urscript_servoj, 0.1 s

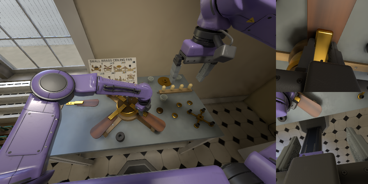R joints 150 51 71 106 6 -137 108, 372 -204 460, 0 0 -100, 0 -100 0, 94. L joints 113 0 59 90 -43 -73 -38, 438 -66 120, 0 0 -100, -72 70 0, 30. Torso joints 761. Base. Camera 129 -7 675, 66 -6 -75, -9 -100 0
servoj([2.6174, 0.8846, 1.2456, 1.8582, 0.0982, -2.3921, 1.8893]) # right
rq_move(0) # right
servoj([1.9702, 0.0024, 1.0294, 1.5667, -0.7535, -1.2669, -0.6557]) # left
rq_move(175) # left
set_torso([0.761])
set_base([0.000, 0.000, 0.0000])

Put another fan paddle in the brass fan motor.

servoj([2.6015, 0.8885, 1.2510, 1.8571, 0.0901, -2.3935, 1.8661]) # right
servoj([1.9697, 0.0030, 1.0296, 1.5662, -0.7528, -1.2665, -0.6570]) # left
rq_move(202) # left
